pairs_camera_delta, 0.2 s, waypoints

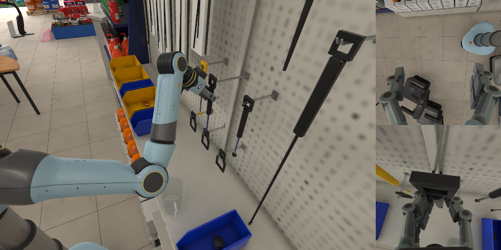R 85 -105 728, 56 28 78, 57 56 -61, 20. L -872 -166 672, 10 55 83, 36 76 -54, 104. Camera 854, 2 -76 -66

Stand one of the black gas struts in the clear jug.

R: position x=-25 y=+33 z=-11 rotation rx=-1.3 ry=+1.0 rz=+2.6 grip=-8 | L: position x=+0 y=+0 z=-1 rotation rx=+0.1 ry=+0.0 rz=+0.0
